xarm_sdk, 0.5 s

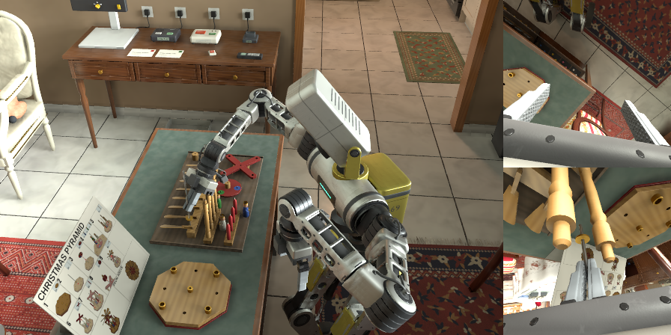R 479 -273 984, 58 29 -76, -45 89 0, 5. L 311 230 1150, 0 0 -100, 0 100 0, 110. Base. Camera 657 1003 2097, -24 -76 -60, -95 32 -2
right.set_servo_cartesian([479.3, -272.6, 983.6, -179.8, 40.1, -153.4])
right.set_gripper_position(37)
left.set_servo_cartesian([310.7, 229.6, 1150.1, 180.0, 0.0, -180.0])
left.set_gripper_position(850)
base.move(0.0, 0.0, 0.0)

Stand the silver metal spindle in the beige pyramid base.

right.set_servo_cartesian([511.5, -136.4, 993.8, -180.2, 40.3, -134.5])
right.set_gripper_position(0)
left.set_servo_cartesian([310.6, 229.6, 1149.8, 180.0, 0.0, -180.0])
base.move(-0.2, 0.0, 0.0)
